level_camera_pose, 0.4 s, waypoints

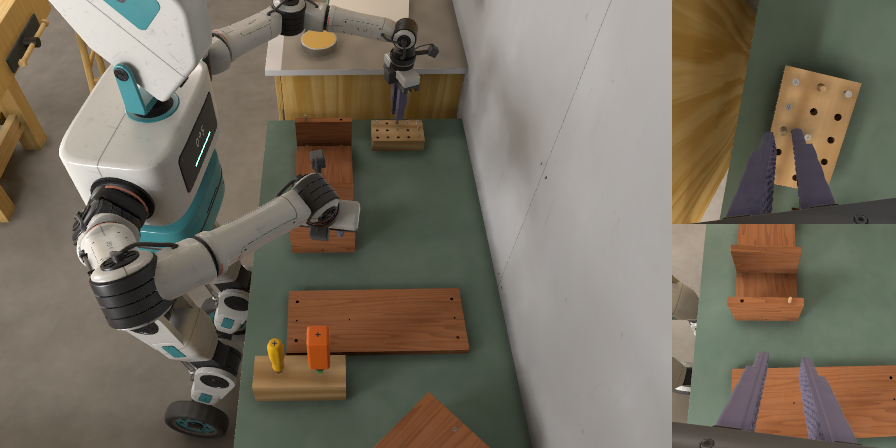R -21 897 700, 7 89 45, 99 -1 -14, 34. L 168 1099 1286, 0 100 -1, 37 0 -93, 18. Base. Camera 1180, -1 78 62, 100 1 0
R495724425507589545599499486034 L542775571500600499537500407018 B500500500

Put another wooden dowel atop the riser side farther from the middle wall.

L542782572501600500537500407018
